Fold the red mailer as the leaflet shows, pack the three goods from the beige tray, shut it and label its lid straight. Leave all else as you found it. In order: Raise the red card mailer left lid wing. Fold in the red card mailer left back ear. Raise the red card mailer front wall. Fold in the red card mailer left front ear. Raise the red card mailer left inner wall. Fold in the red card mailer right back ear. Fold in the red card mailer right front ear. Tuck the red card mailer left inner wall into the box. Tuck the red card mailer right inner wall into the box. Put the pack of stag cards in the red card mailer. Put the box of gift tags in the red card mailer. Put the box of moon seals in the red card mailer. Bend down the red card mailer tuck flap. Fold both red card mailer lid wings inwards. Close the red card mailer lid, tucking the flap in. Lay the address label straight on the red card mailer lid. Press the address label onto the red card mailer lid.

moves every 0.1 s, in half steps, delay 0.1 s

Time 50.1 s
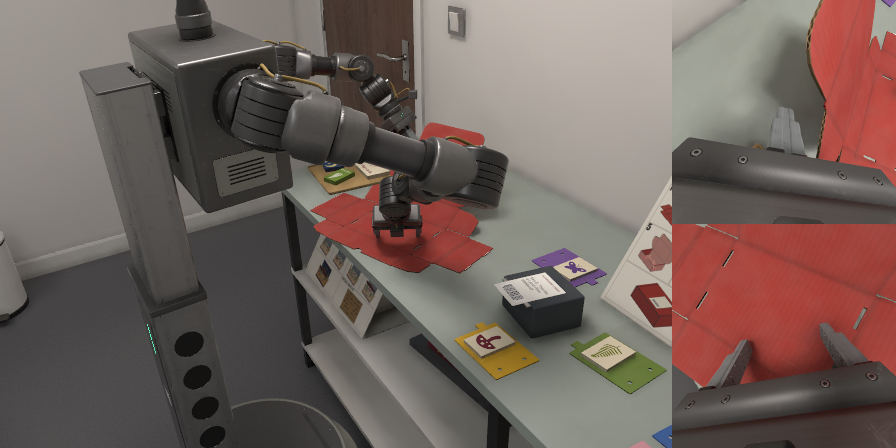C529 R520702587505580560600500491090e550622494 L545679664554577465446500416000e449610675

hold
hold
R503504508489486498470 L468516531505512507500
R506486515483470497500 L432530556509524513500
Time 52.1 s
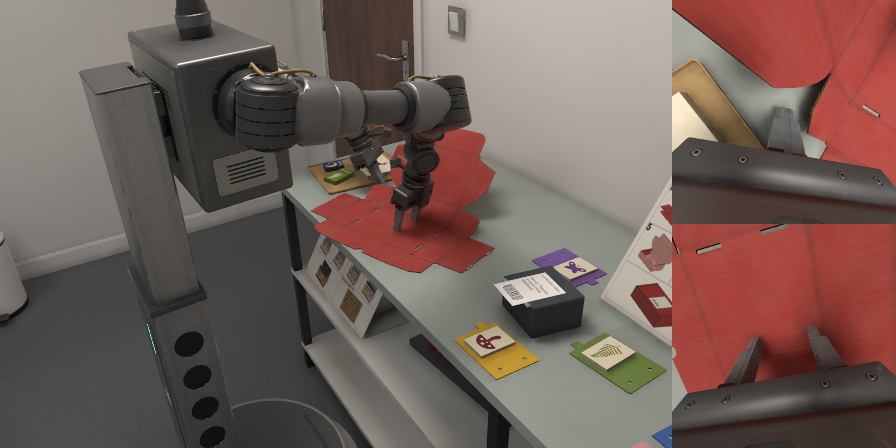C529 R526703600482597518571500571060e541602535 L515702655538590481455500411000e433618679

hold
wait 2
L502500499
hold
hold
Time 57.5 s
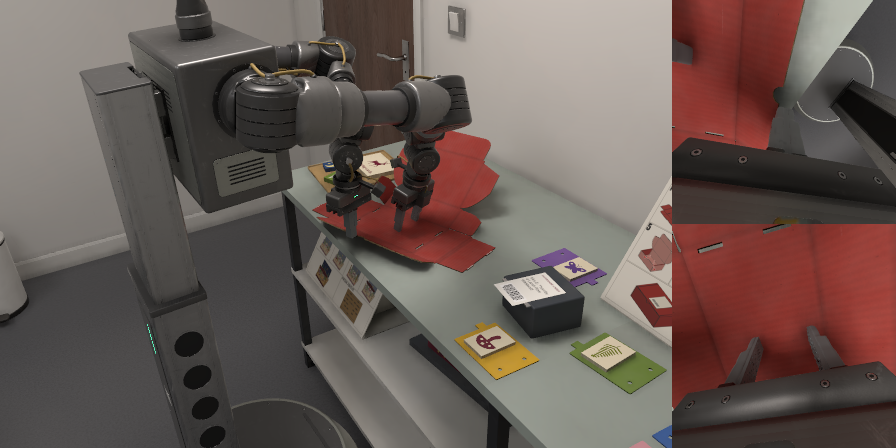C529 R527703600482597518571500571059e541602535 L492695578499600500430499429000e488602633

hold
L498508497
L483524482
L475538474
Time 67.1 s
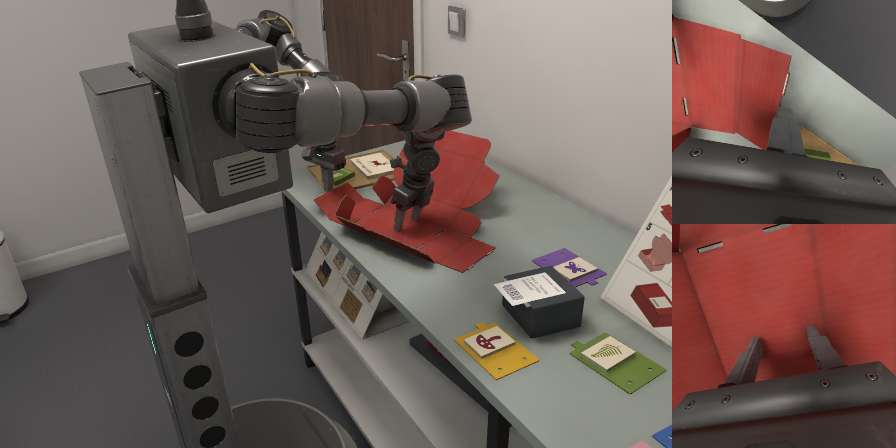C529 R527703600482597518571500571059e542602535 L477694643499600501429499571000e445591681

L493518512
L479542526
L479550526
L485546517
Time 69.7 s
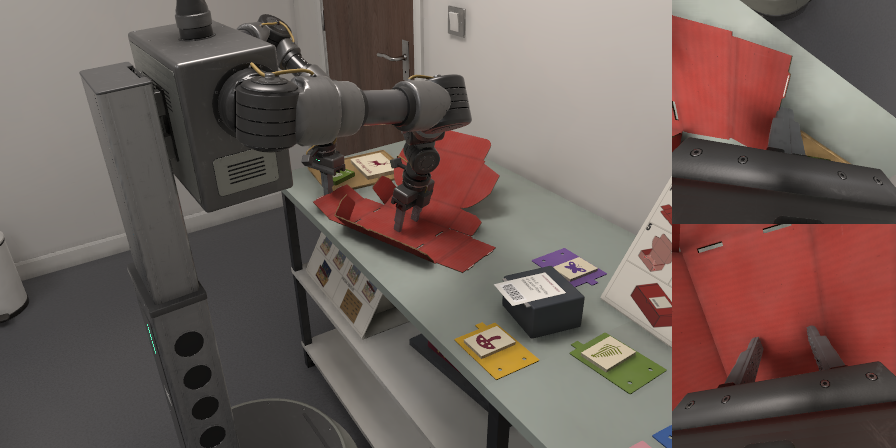C529 R527703600482597518571500571059e541602535 L476698644499600500429499571000e445593681

L546424457
L551428451
Re499512498 L561436444e564452459
L565442439e570452450
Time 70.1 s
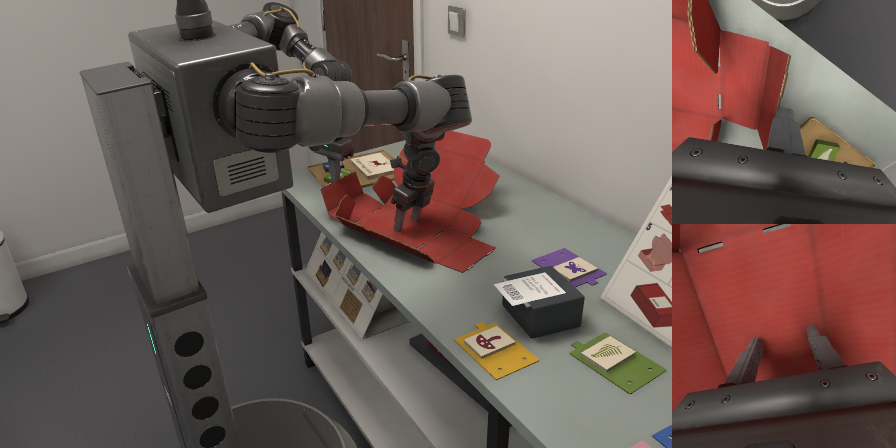C529 R527703600482597518571500571059e541602535 L483685636500600500429500571000e452585678

L567454435e571466444
L569468434e569478441
L569484434
L564498437
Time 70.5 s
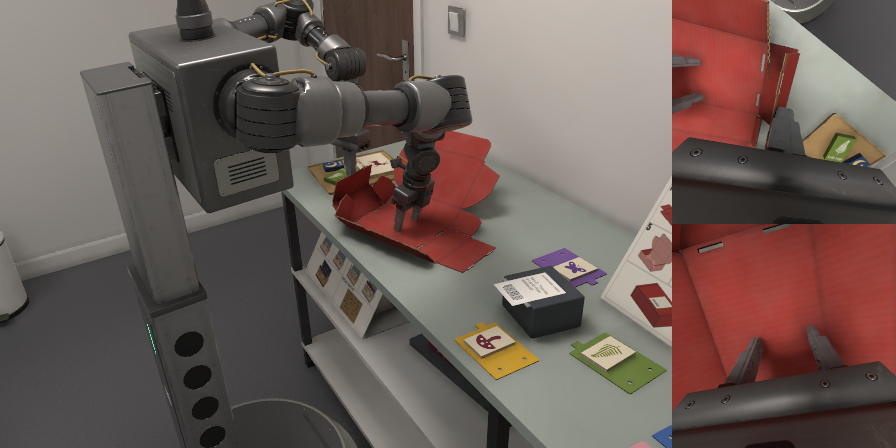C529 R527703600482597518571500571059e541602535 L495676625500600500429500571000e464578669

L556508447
L544512458
L527512476
L508506494
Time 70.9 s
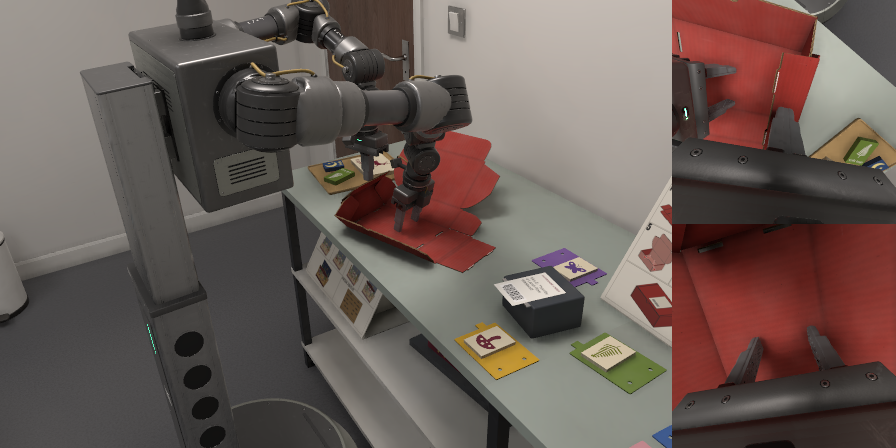C529 R527703600482597518571500571059e541602535 L505676614500600500429500571000e474579659

L476494529
L446486559
L421494586
R497512499 L407512598
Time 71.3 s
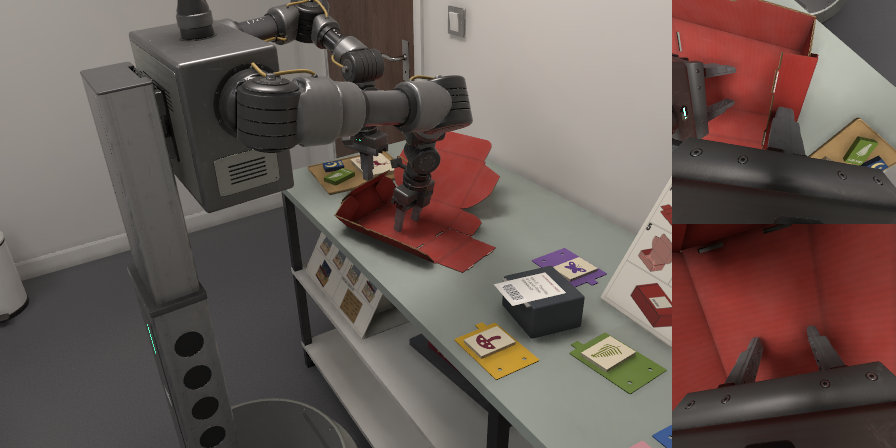C529 R527703600482597518571500571059e541602535 L503675617500600500429500571000e471578662

R504496502 L396544607e393518588
R511482505 L399564603e390532580
R511478505 L429552570e421528551
L465524531e461516524
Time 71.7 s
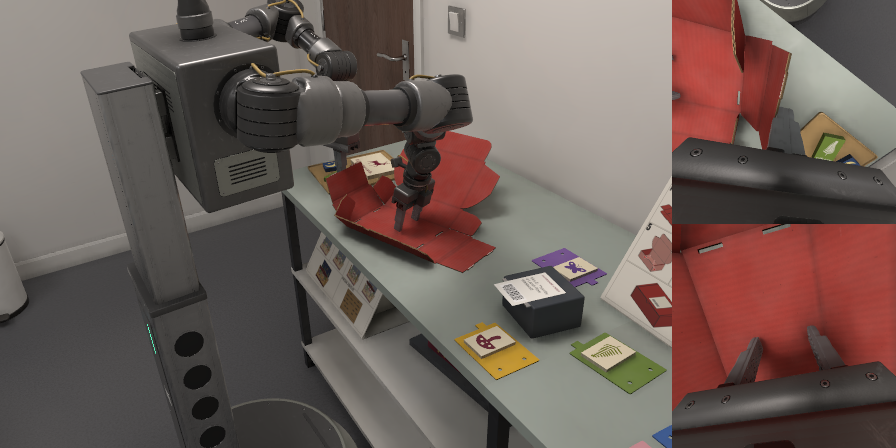C529 R528702600482597518571500571060e542601535 L485681636500600500429500571000e453581678

Le492502506
hold
hold
hold
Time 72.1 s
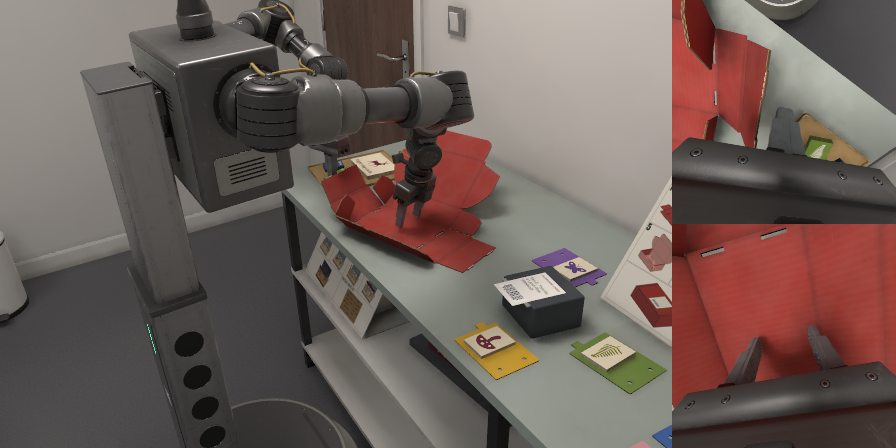C529 R528700600482597518571500571060e542599535 L480684640500600499429500571000e447583681

hold
R498500501 L498500501
R498500501 L497498499
hold
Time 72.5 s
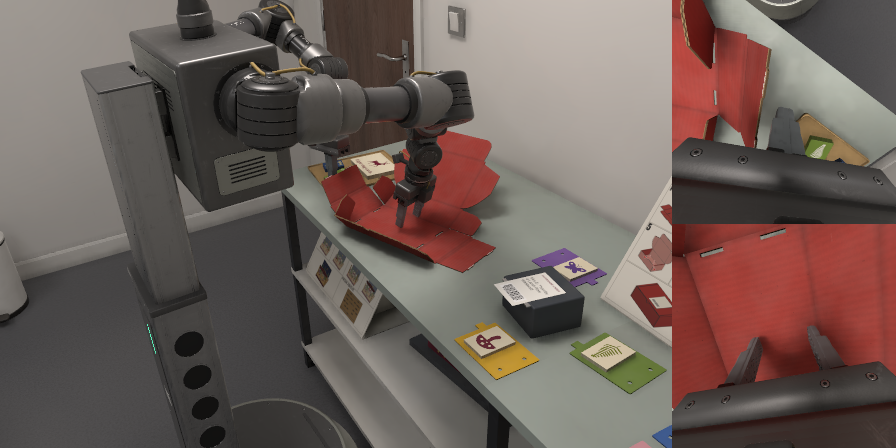C529 R528700600482597518571500571060e542599535 L480684640500600499429500571000e448583681

hold
hold
R520470465503500505460 L490458507500500500540
R543442432508500509460 L490422507500500500540
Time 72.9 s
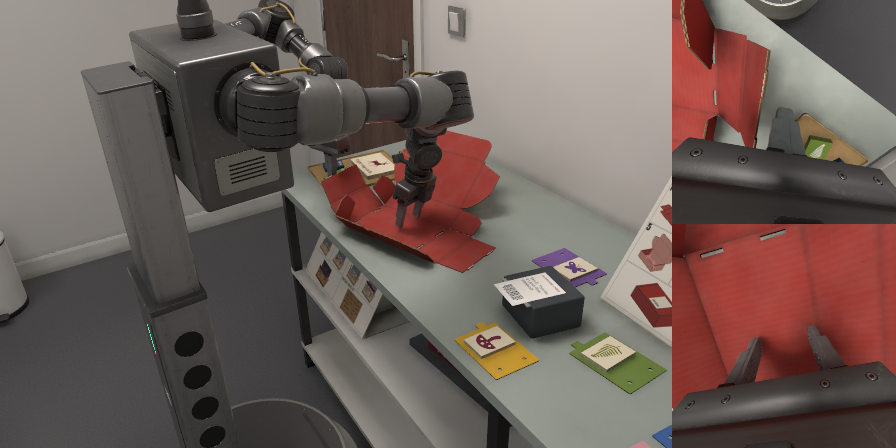C529 R528700601482597518571500571060e542599535 L480684640500600500429500571000e447583681

R571428405512506511460e574448374 L519422478502500499540
R582442403512512511460 L557456434501500502540
R600468412511522509472 L588486409501500502528
R616494421510530508500 L597498405e613494418
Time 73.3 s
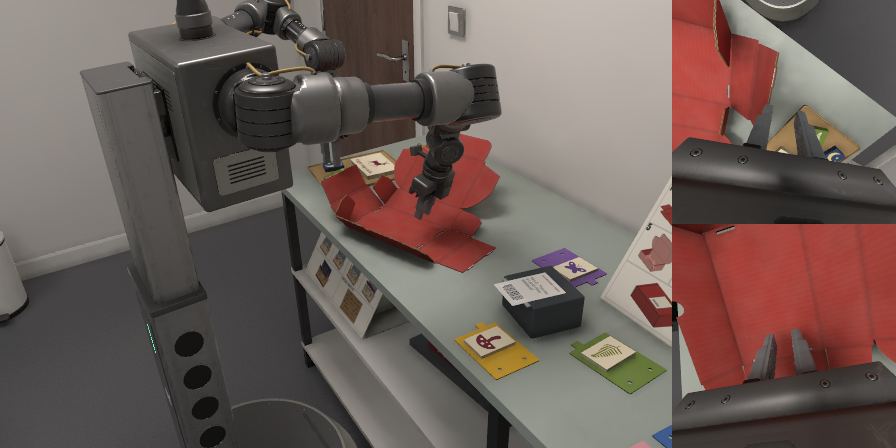C529 R538690587477594525573500568014e553592516 L483672636501600500429500571037e450575679

R622510434509534506500 L594502407
R623516445506534505500 L590504409
R613526491505526504500 L584518411
R602538537504518502500 L578540420
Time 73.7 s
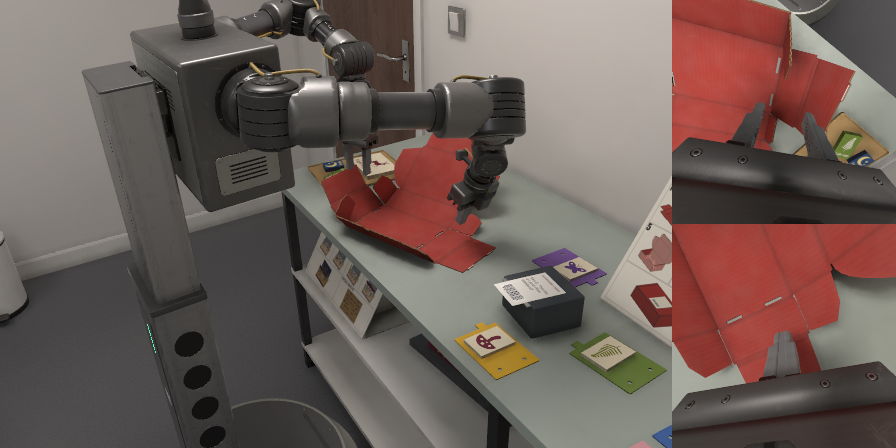C529 R560690574479591535585500552000e558593498 L500672619499600500429499571050e470575663

R585544571e467542615 L555564446
R567542577500504500500e453540634 L529580475
R550536577e435552639 L508590494
R521528577 L502602499
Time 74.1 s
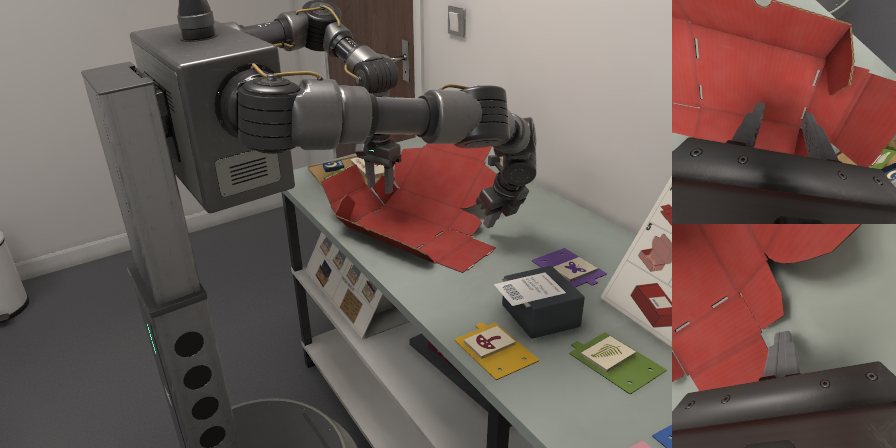C529 R577697582480590538589501545000e552601514 L512682608499600500429499571050e480584651

R496526573 L499610498
R486518551 L499588498
L500554500
R500500507 L500526500
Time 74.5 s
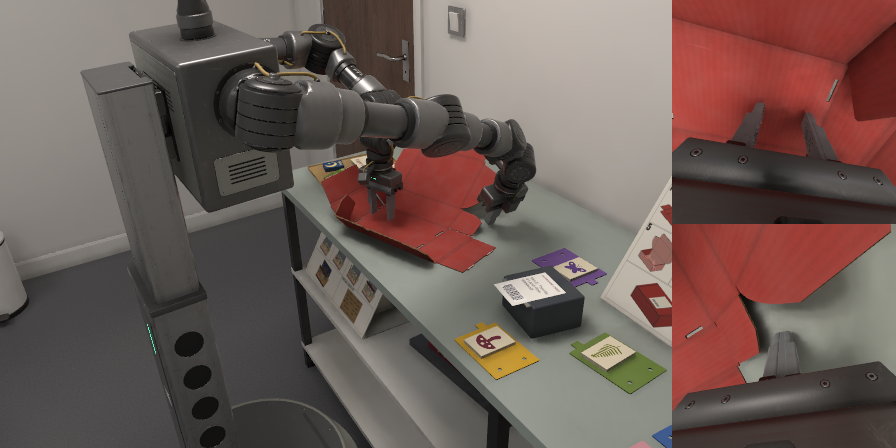C529 R579702594480591538589501545000e539612534 L512701607499600500429499571050e481598647

R498500501 L499518498
R497500502 L497512499
R499502503500498500500
R501502502 L499512498
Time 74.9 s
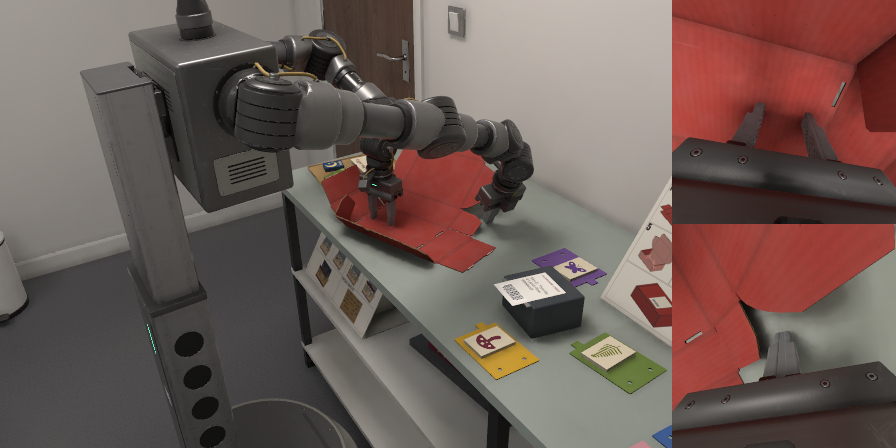C529 R579702595481591538589500545000e538613535 L512704608500600500429500571050e481600647

hold
hold
hold
R503502501
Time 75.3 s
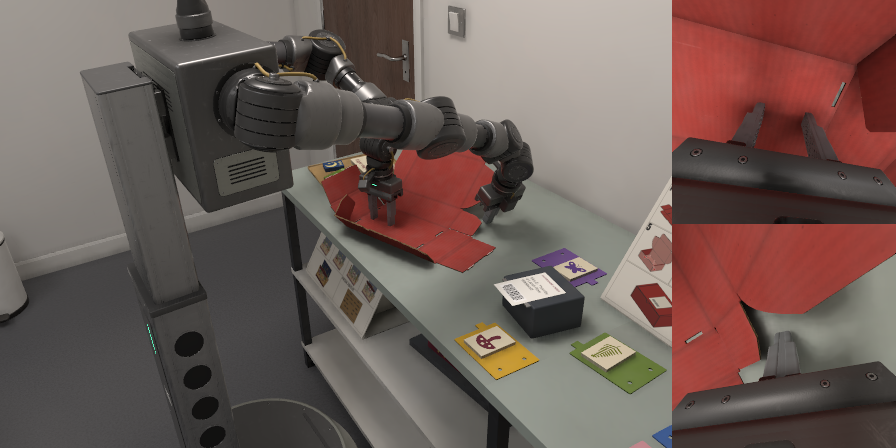C529 R579702595481591538589500546000e538613535 L512704608500600500429500571050e481600647

R501502497500502500500
R489496483
R472484470
R465464466
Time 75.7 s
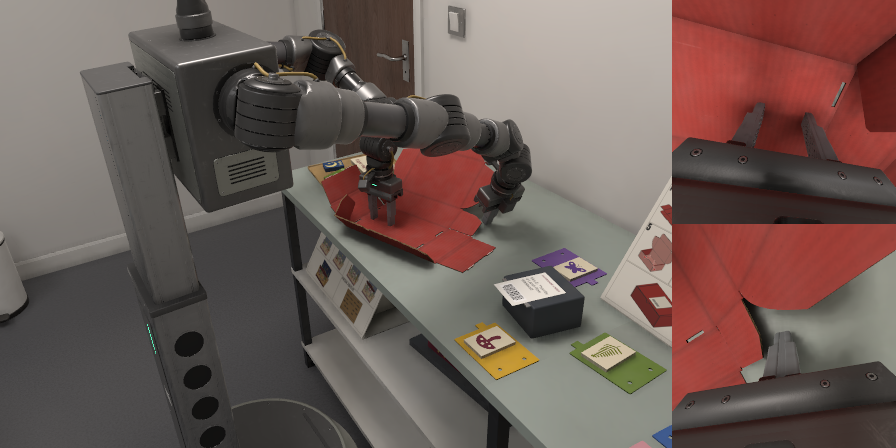C529 R577702593481591538589500545000e540611533 L512704608500600500429500571050e481600647

R461452471
R453452488
R444464507
R435478530
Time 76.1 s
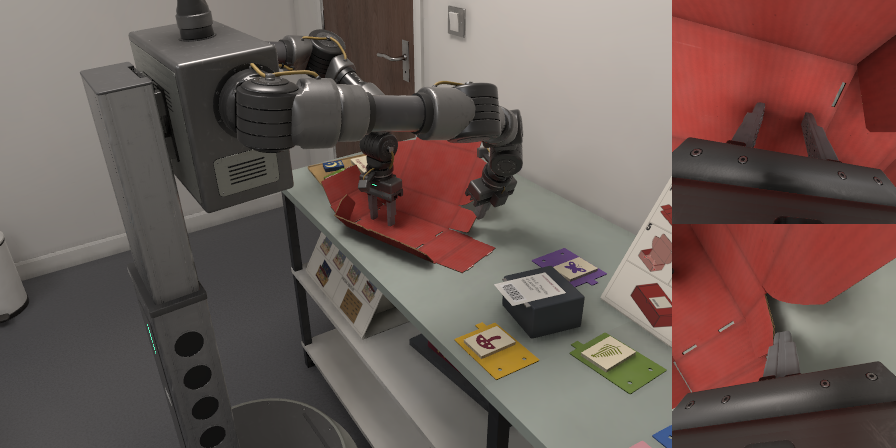C529 R570693589482591538590499544000e552600517 L512704607500600500429500571050e481600647

R434492542 L497512499
R442508547
R450524544
R453542530
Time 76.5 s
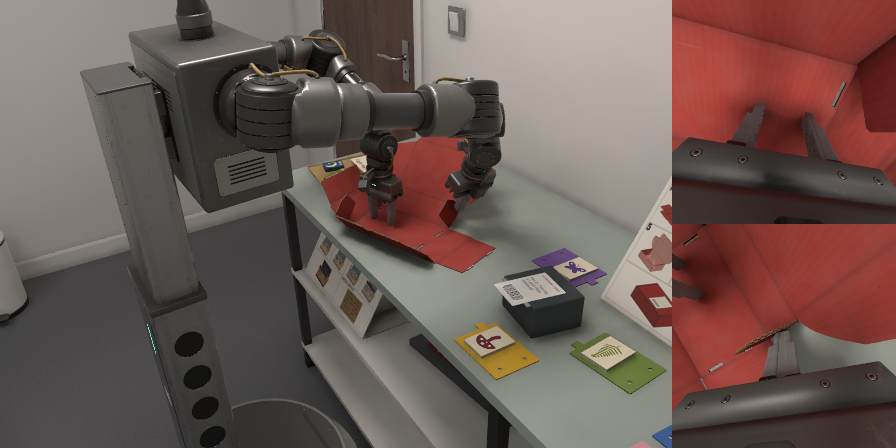C529 R559692596481591538589500545000e552599517 L512704607500600500429500571050e481600647

R457546515
R469534504
R490514500
R522474493
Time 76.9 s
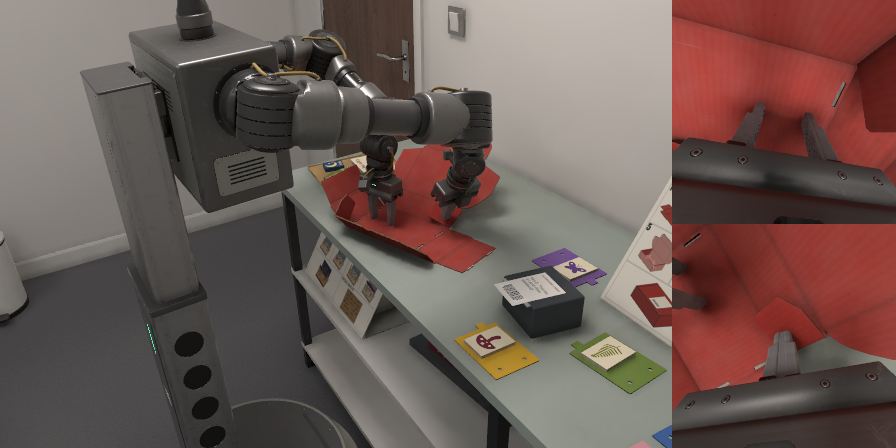C529 R552699598481591538589500545000e549604520 L512704607500600500429500571050e481600647

R544444482
R558422461500498500500
R546428437497494499500
R516456407495486496500
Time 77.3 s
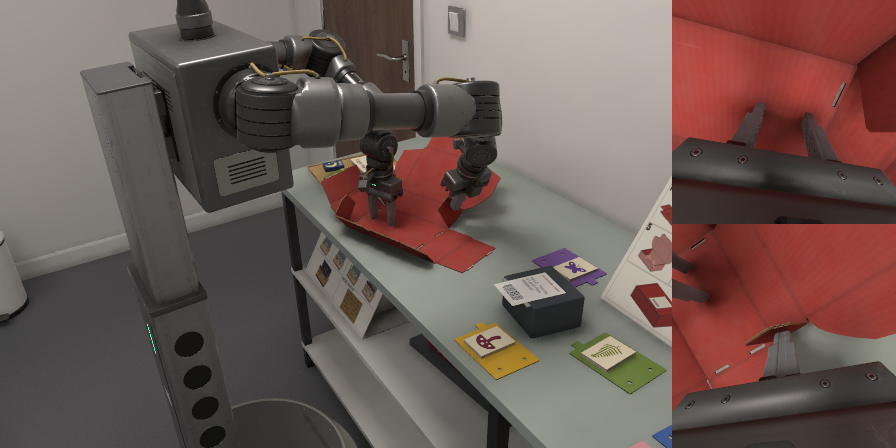C529 R559689594481591538589500546000e552599516 L512704607500600500429500571050e481600647

R477488385492480496500
R448514371491474494500e523478399 L497512499
R441522368491472494500e518482405 Le502502496
R438524370491470494500e512488414
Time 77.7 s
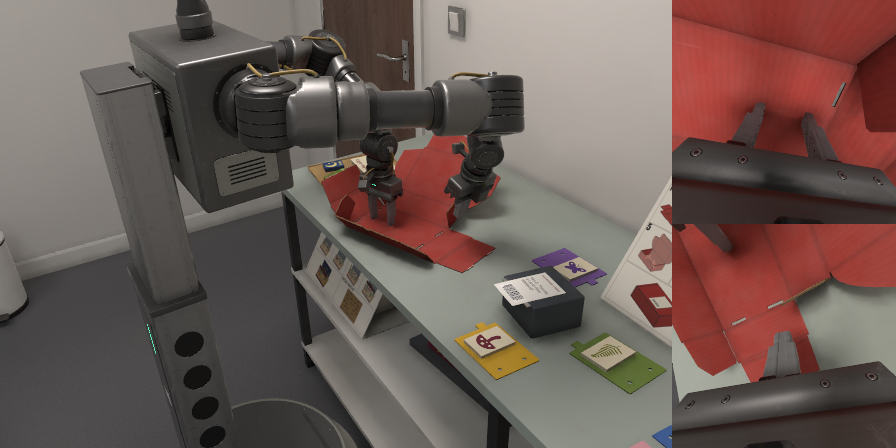C529 R555686573480593531582499557000e558592500 L512704607500600500429500571050e481600647

R435526373489472495500e506494421
R424534385489478495500e501504431
R412542403489486495500e498516448
R402546438492494496500e496530481
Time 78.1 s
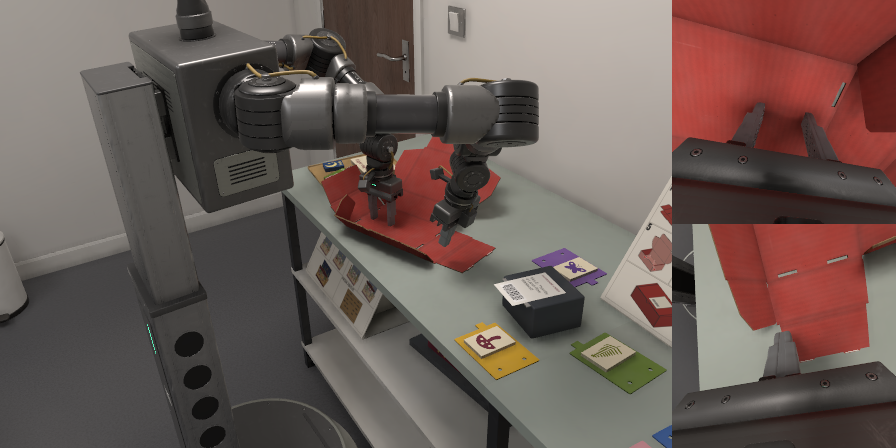C529 R542691550480595522572499569000e559590484 L512704607500600500429500571050e481599647

R404544466492498496500
R436530491
hold
hold
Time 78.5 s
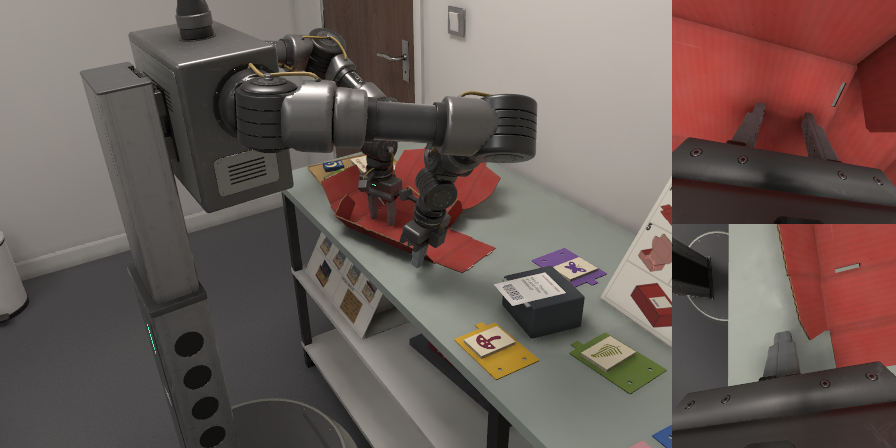C529 R527698543482597518571500570000e558596483 L512704607500600500429500571050e481599646

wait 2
R501500502
hold
R504502502
hold
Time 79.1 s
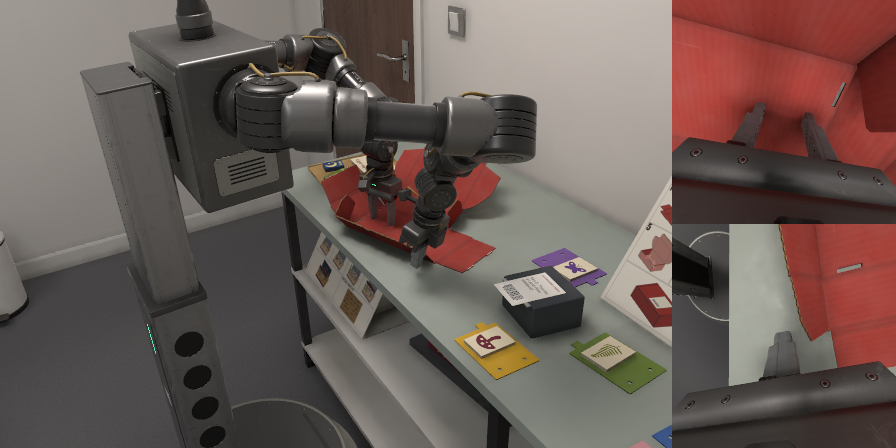C529 R527698543482597518571500571000e558596483 L512704607500600500429500571050e481599646

hold
hold
R515492519
R529482536
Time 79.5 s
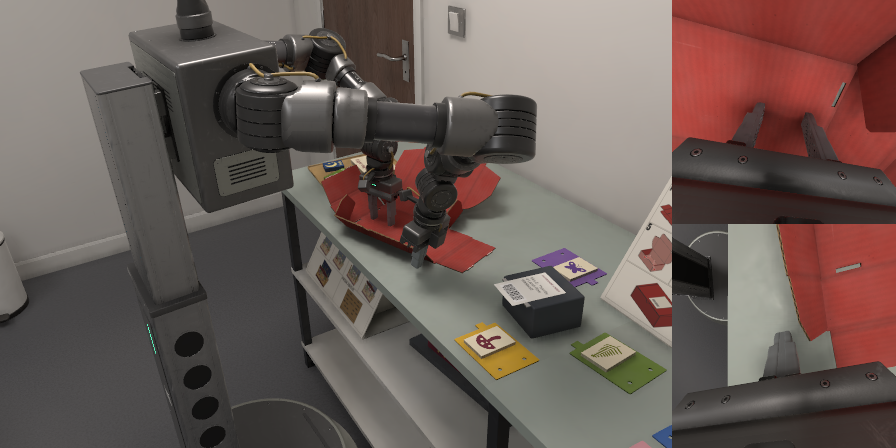C529 R527698543482597518571500571000e558596483 L512704607500600500429500571050e481599646

R541472549
R538468552
R526470560
R508476565
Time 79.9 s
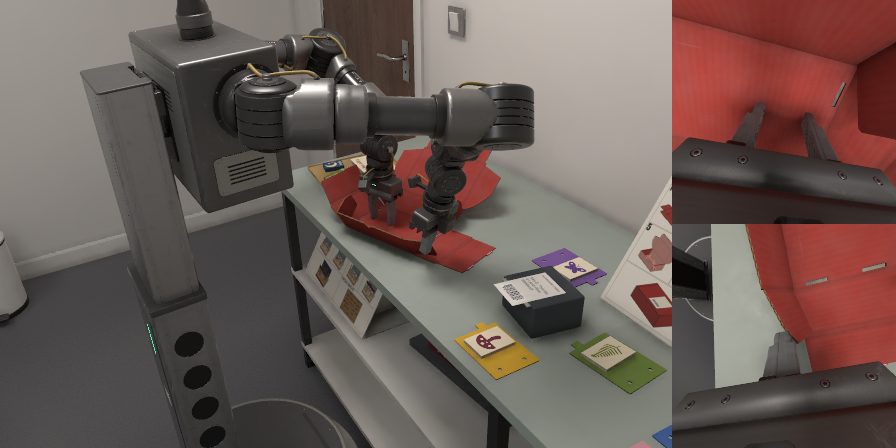C529 R534693552482597518571500571000e559593488 L512704607500600500429500571050e481599646

R489482568
R474492564e492496566
R460504559
R454516553
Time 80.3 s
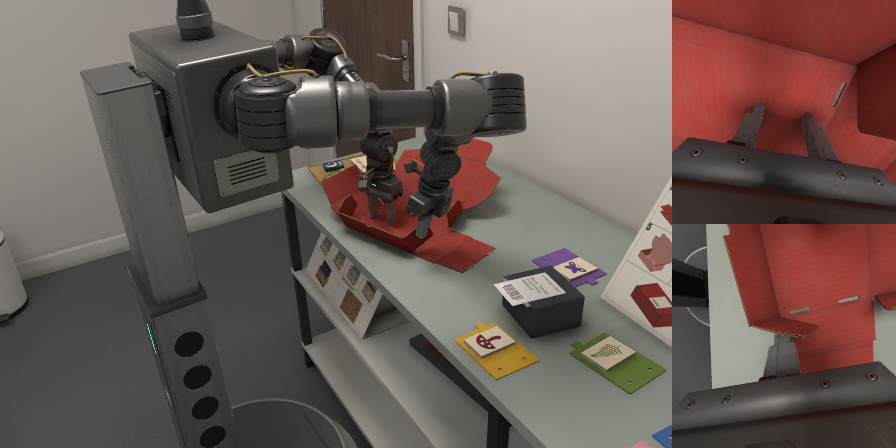C529 R531690564482597518571500571000e558591498 L512704607500600500429500571050e481599647

R451528545
R454532539
R469524526
R490510510
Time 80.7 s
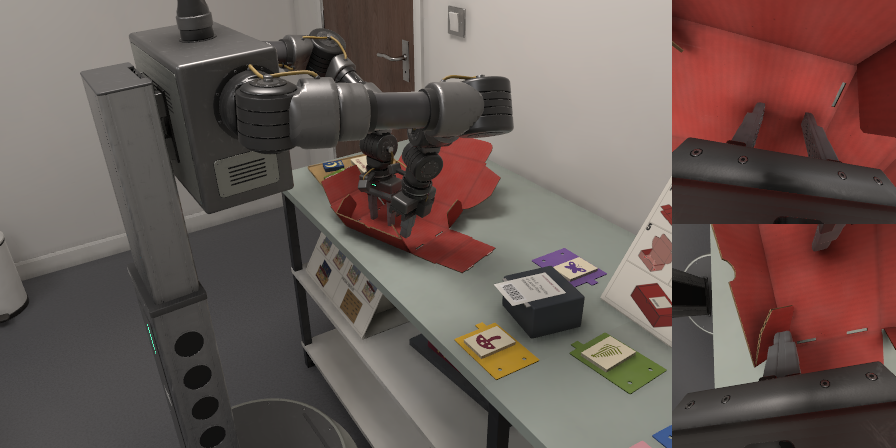C529 R523695572482597518571500571000e555595509 L512704607500600500429500571050e481599647

R524484486
R551460465
R568440454499502498500
R567430459494500495500e514430457
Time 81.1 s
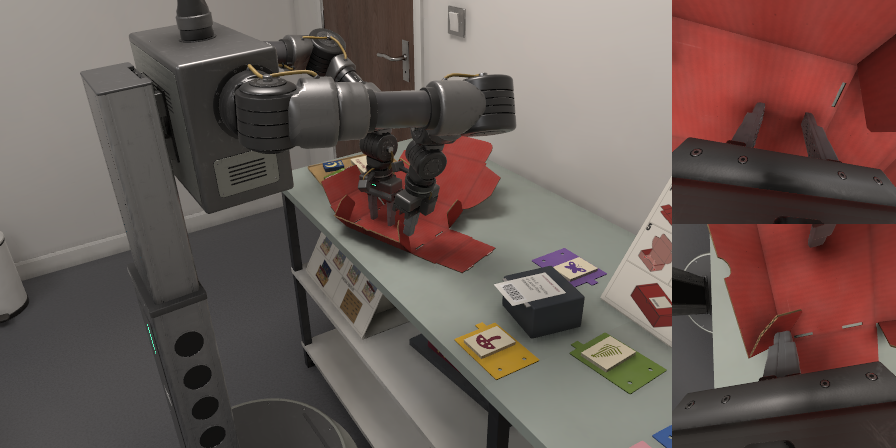C529 R527691569482597518571500570000e556594507 L512704607500600500429500571050e481599647

R559432508485500486500e495424535 Le497508499
R551442557477500477500
R531464563479500480500
R513484537
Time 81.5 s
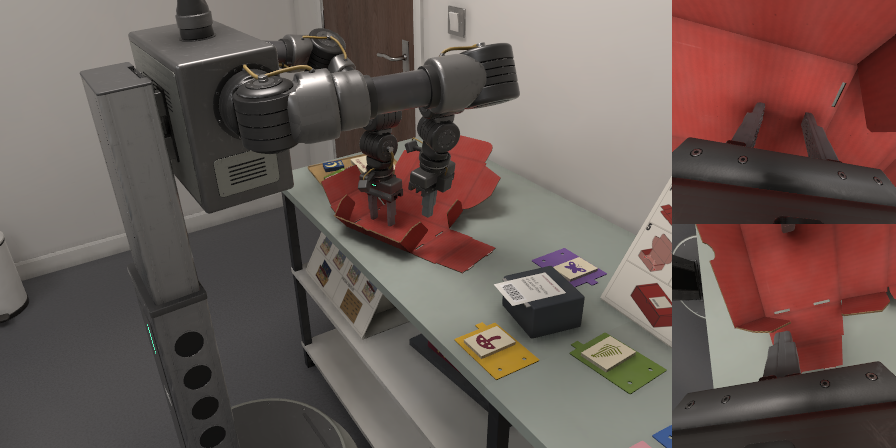C529 R538679571491599509571500570000e556581509 L512704607500600500429500571050e481599647

R505498507
hold
hold
hold
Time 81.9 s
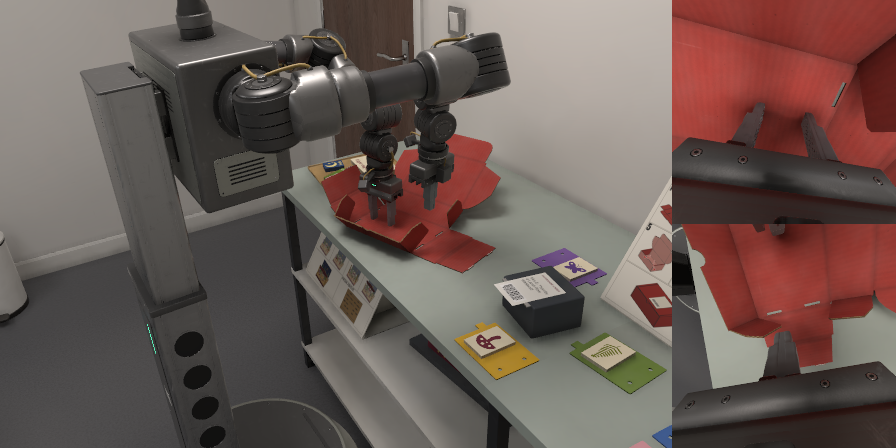C529 R539678573494600506571500570000e553579517 L512704607500600500429500571050e481599647

hold
R499502503
hold
hold
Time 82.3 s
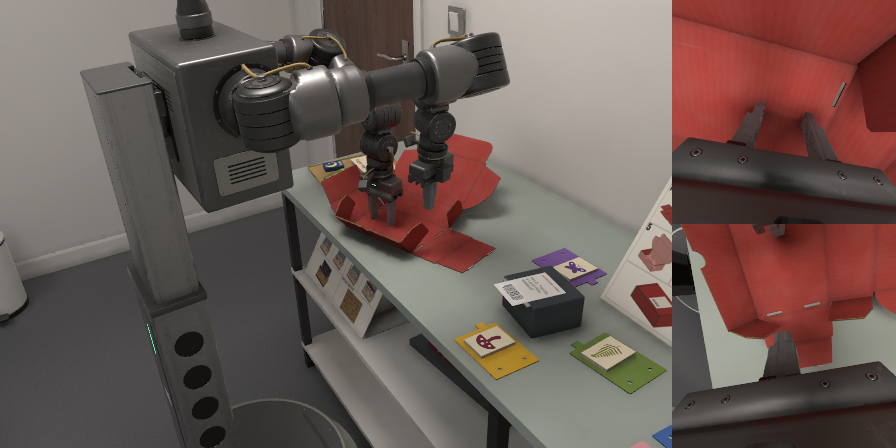C529 R539678573494600506571500570000e553579517 L512704607500600500429500571050e481599646

hold
R516504516496500501540
R531508527491500501540
R542510539487500502540
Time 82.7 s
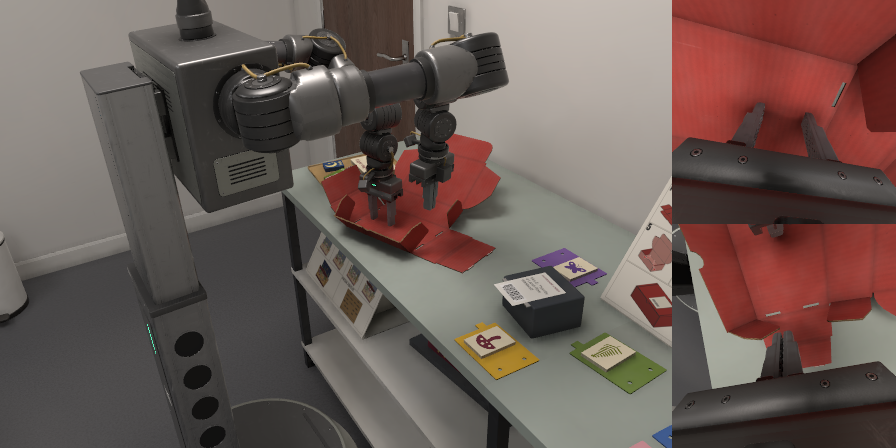C529 R540678575494600505571501570009e553579518 L512704607500600500429500571050e481599647

R542512539486500500540
R543510541486500500540
R540510538487500499540
R528506527493500500540
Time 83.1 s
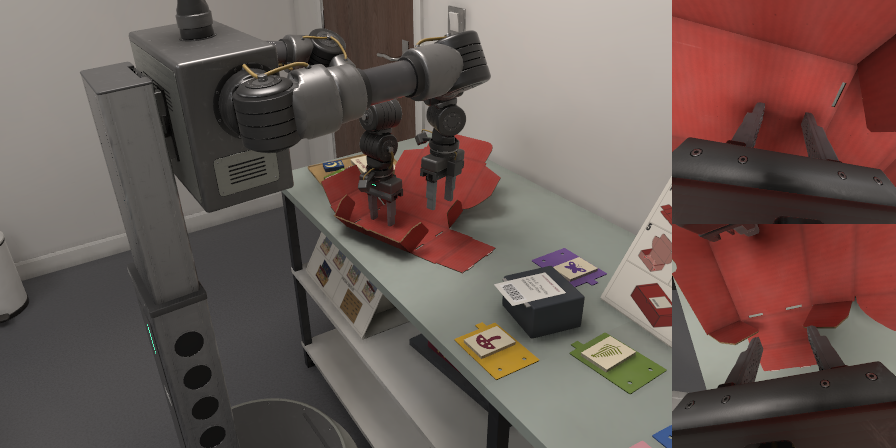C529 R547680582493600496571508570067e547581530 L512704607500600500429500571050e481599646

R512504511497500499536
hold
hold
hold
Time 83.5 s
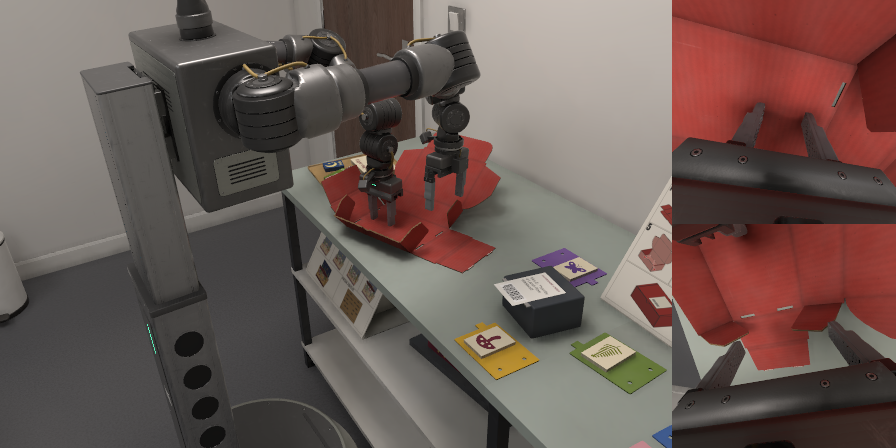C529 R550681584493600494571509570110e544582536 L512704607500600500429500571050e481599646

hold
hold
R503500501
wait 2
R502510499
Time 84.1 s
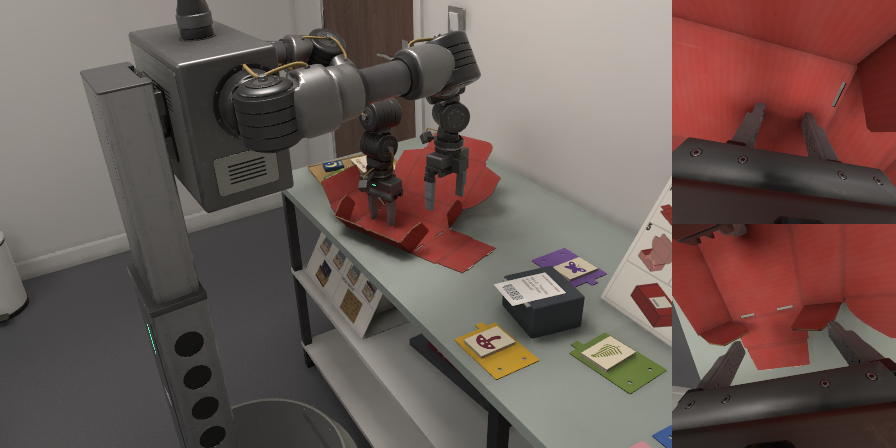C529 R550680584493600494571509570110e544582536 L512704607500600500429500571050e481599647

R502518499
R502524499
R500522500
R499514498
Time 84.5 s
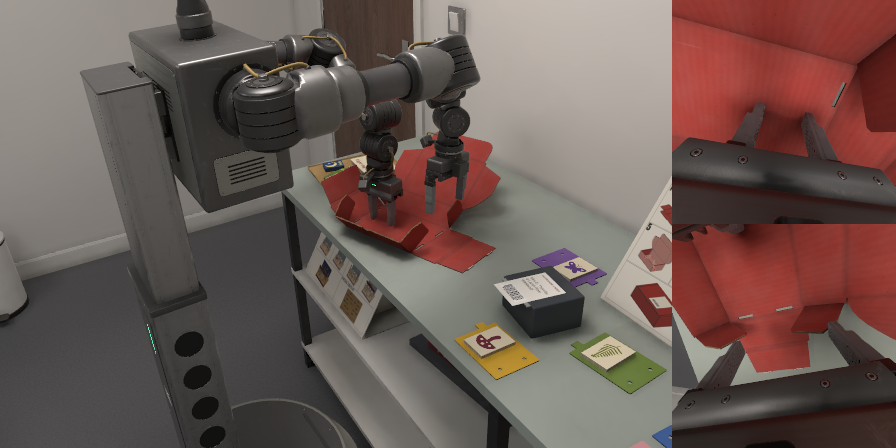C529 R550683584493600494571509570110e544584536 L512704607500600500429500571050e481599647

R494510495
R489508491
R483506485
R480506482
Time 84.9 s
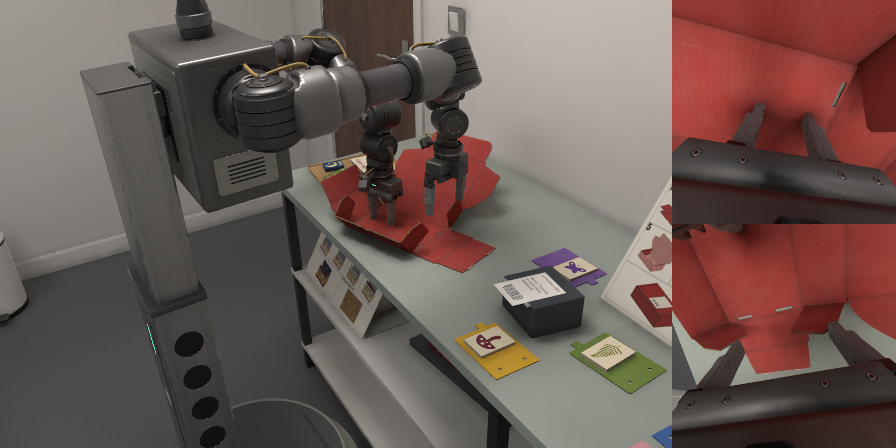C529 R549683584495600495571507570110e545584535 L512704607500600500429500571050e481599646

R479506480
R479508480
R479508480
R478510479495498506500e502496496
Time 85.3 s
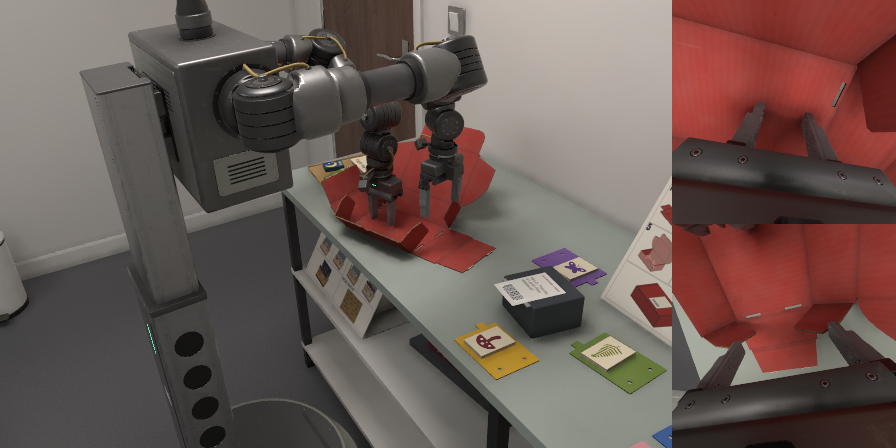C529 R546683581495600496571507570110e547583531 L512704607500600500429500571050e481599646

R481510479493498507500e501498502
R481512479491500508500
R482512484491500508500
R487516487497500502500
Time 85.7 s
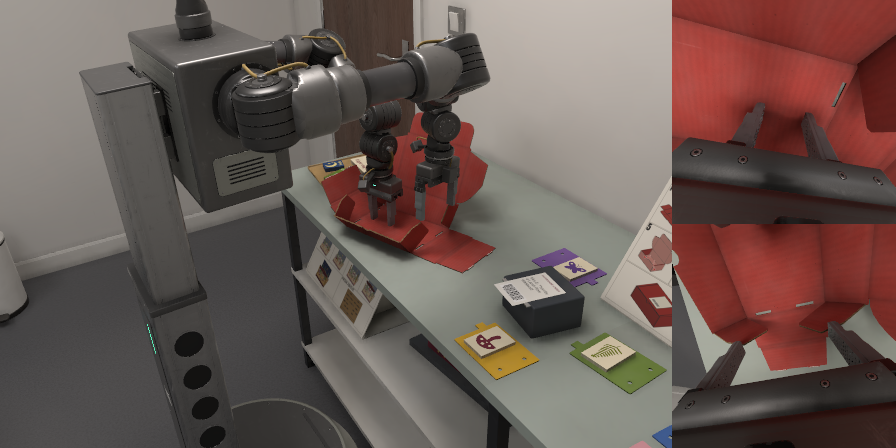C529 R543683577493600493571509569110e547582530 L512704607500600500429500571050e481599646

R492518496505498497500
R496520498509500492500
R497518499507500495500
R497514499502500499500
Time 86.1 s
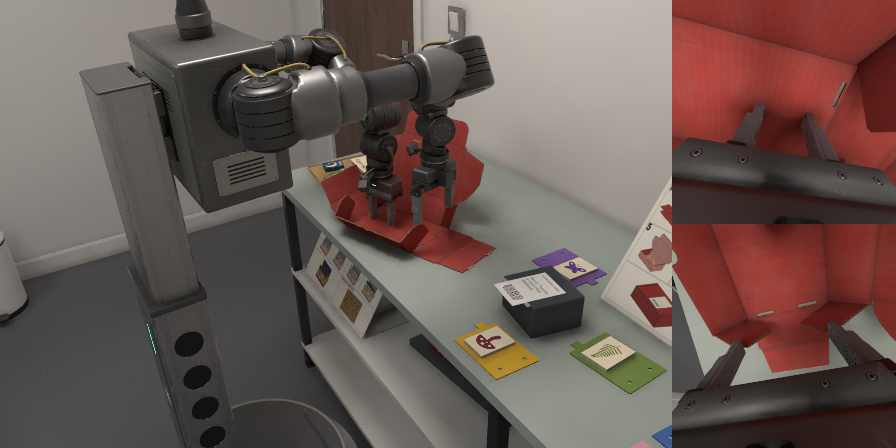C529 R542684576498600498572503570110e549582527 L512704607500600501429500571050e481600646

hold
hold
R499512498
hold
R500514500498500501485 L497488499502500499500
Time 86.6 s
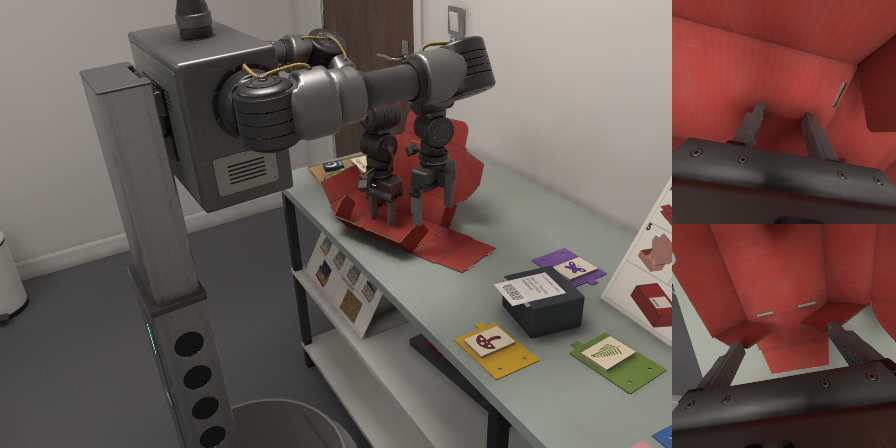C529 R542684576498600498572503570110e549582526 L512704607500600500429500571050e481599646

R498516501 L497446499505500494500
R498518504 L501402502511500488500
L504378502513500487500e507404507
L505378504514500485500
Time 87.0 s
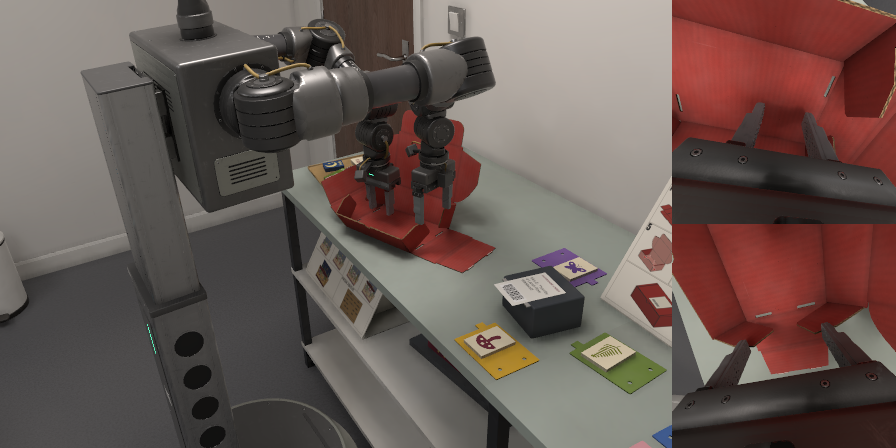C529 R542685577499600498572502570094e549583527 L512692607506600505430501571050e481594648

R497514499499498503500 L510382510514500488500
R497514499 L523392523514500488500
L538404537512500489500
L553422549510500490500
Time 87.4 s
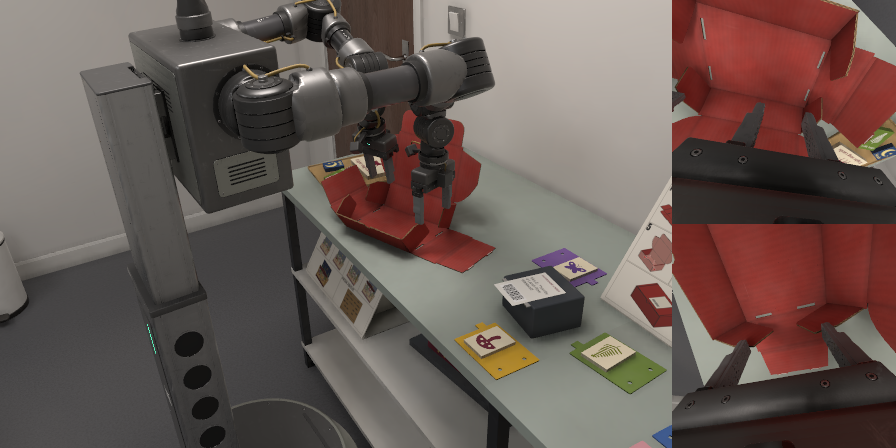C529 R542685577499600498571502570094e549583527 L514671610514598514430500571050e482576648

L562438559509500492500
L568454565507500493500
L570460566505500494500e490470507
R499514498 L559470554504500495500
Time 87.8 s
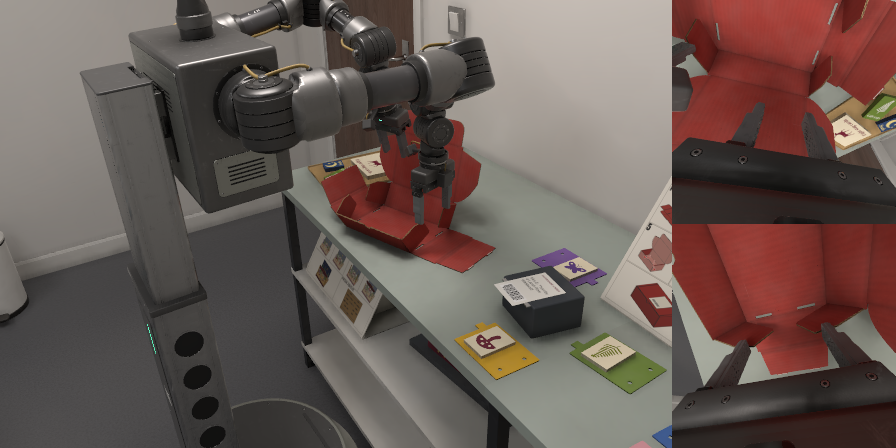C529 R541685577499600498571502570094e549583527 L525659620519596519430500571050e479567650

L535484530503500498500
L512496511
hold
hold
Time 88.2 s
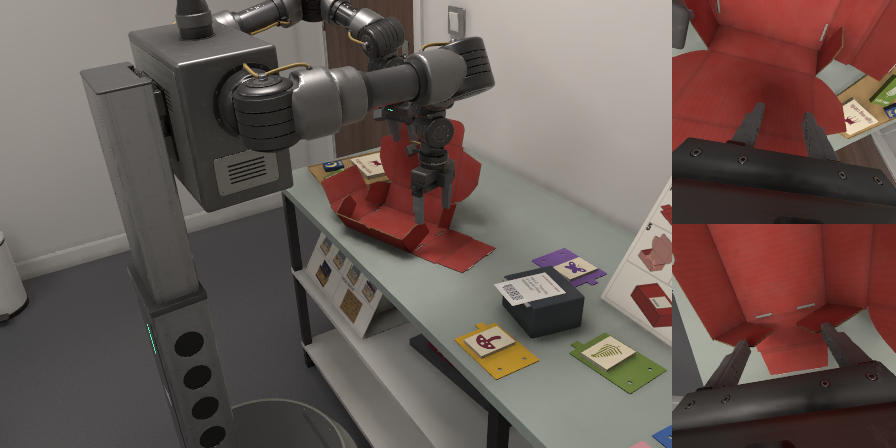C529 R542685577499600498571502570094e549583527 L531656626520596521430500571050e479564650

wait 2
L503504501
L504504502
L504504502
hold
